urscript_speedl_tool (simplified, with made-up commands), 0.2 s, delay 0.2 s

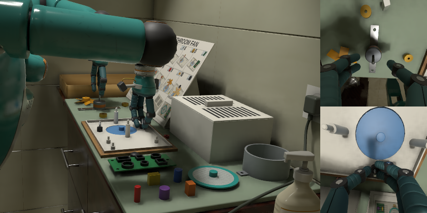R -33 326 1051, 0 100 0, -54 0 84, 6, tips 0 -13 145, 12 10 147, -12 11 147. L -197 278 1266, -1 100 0, 36 0 -93, 54, tips 0 36 146, 12 -35 147, -12 -35 147. Base. Camera 362, 1 25 97, 100 -6 0

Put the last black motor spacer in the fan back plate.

right: speedl(in_tool([0.000, 0.000, -0.009, 0.00, 0.00, 0.00]), a=5)
right: rq_move(223)
right: set_thumb([0.000, -0.013, 0.000])
right: set_index([0.000, 0.008, -0.002])
right: set_middle([0.000, 0.008, -0.001])
left: speedl(in_tool([0.002, -0.001, 0.070, 0.00, 0.00, 0.00]), a=5)
left: rq_move(145)
left: set_thumb([0.000, 0.000, 0.000])
left: set_index([0.000, 0.000, 0.000])
left: set_middle([0.000, 0.000, 0.000])
set_base([0.000, 0.000, 0.00])
